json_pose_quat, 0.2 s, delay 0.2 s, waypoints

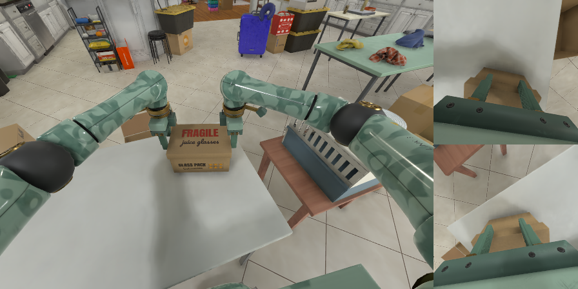R 564 -167 909, 2 -5 -100, -98 19 -3, 55. L 607 68 910, 1 2 -100, 98 -19 1, 55. Base. Head -12 47. Camera 156 -17 1343, 66 -14 -74, -21 -98 0
{"right": {"position": [0.564, -0.167, 0.909], "rotation": [0.007, 0.637, -0.770, 0.027], "gripper": 0.055}, "left": {"position": [0.607, 0.068, 0.910], "rotation": [0.005, -0.771, -0.636, -0.012], "gripper": 0.055}, "base": [0.000, 0.000, 0.000], "head": [-0.215, 0.825]}

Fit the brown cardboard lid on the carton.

{"right": {"position": [0.564, -0.160, 0.899], "rotation": [0.003, 0.638, -0.770, 0.023]}, "left": {"position": [0.606, 0.062, 0.900], "rotation": [0.001, -0.774, -0.633, -0.006]}, "base": [0.000, -0.001, 0.000], "head": [-0.197, 0.829]}
